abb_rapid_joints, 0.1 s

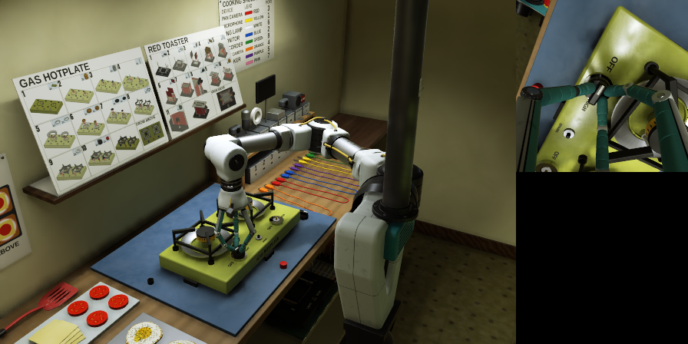R joints 90 41 -84 108 -90 97 -114, 450 -105 103, -2 -3 -100, 100 1 -2, 11, tips 0 -16 199, 7 5 198, -8 6 198. Torso joints 343. Base. Camera -215 832 914, 48 -76 -44, -85 -53 -1
MoveAbsJ [90.4,41.0,-83.8,107.7,-89.9,97.1,-114.0], vmax, fine, tool0;
g_MoveTo 10.5;
Set_thumb [0.0,-16.2,198.9];
Set_index [6.8,5.4,198.1];
Set_middle [-8.5,5.6,198.1];
Set_torso [342.7];
Set_base [0.0,0.0,0.0];

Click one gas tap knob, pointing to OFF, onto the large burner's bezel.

MoveAbsJ [90.8,41.0,-83.5,108.0,-89.7,97.4,-113.5], vmax, fine, tool0;
g_MoveTo 7.2;
Set_thumb [0.0,-12.4,198.3];
Set_index [6.3,3.9,197.9];
Set_middle [-8.1,4.6,197.8];
